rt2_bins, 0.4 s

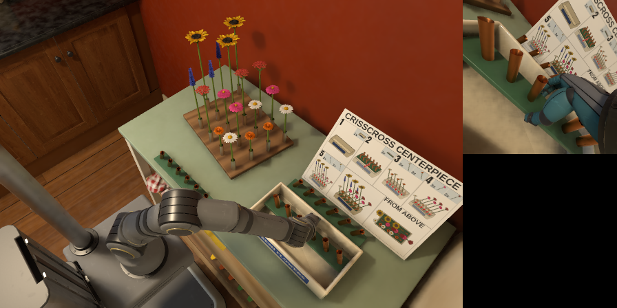R 484 -282 53, 0 0 -100, 100 1 0, 46, tips 12 11 105, 17 69 105, 3 70 105. Base. Camera 55 -422 1017, 38 44 -81, 75 -67 -1

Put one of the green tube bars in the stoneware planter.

0 128 128 112 128 128 128 156 129 128 127 128 128 128 128 128 128 128 128 128
